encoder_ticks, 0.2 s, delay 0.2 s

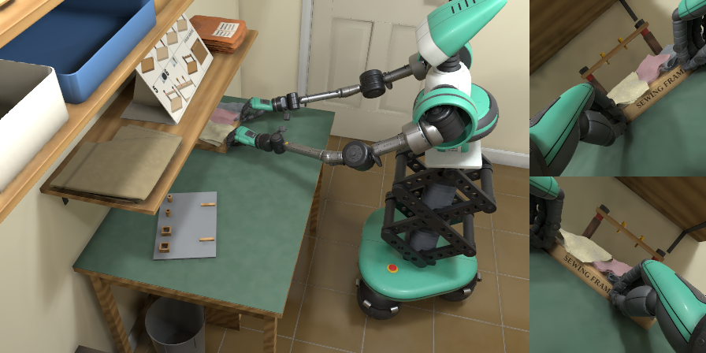R joints 62 3 -38 34 -15 -2 47, 806 -68 20, 62 18 -76, 73 20 65, 0, tips 16 49 122, 21 55 126, 5 40 120, -12 46 121, -28 49 110. L joints 62 10 -50 40 -36 -9 80, 804 94 21, 64 -13 -76, -74 18 -65, 0, tips 15 -40 123, 21 -50 125, 4 -48 124, -12 -49 121, -28 -53 109. Torso joints 196. Base. Camera 283 1598 1286, 19 -71 -67, -97 -26 0
2754,2084,1614,2429,1879,2024,2581,0,16,49,122,21,55,126,5,40,120,-12,46,121,-28,49,110,2757,2158,1483,2503,1633,1949,2959,0,15,-40,123,21,-50,125,4,-48,124,-12,-49,121,-28,-53,109,196,0,0,2048

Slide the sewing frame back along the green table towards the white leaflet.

2760,2078,1618,2414,1878,2030,2580,0,18,71,110,19,39,119,5,43,122,-12,47,122,-28,49,110,2760,2152,1489,2488,1627,1958,2961,0,15,-43,122,21,-48,124,4,-50,125,-12,-51,122,-27,-53,109,196,0,0,2048
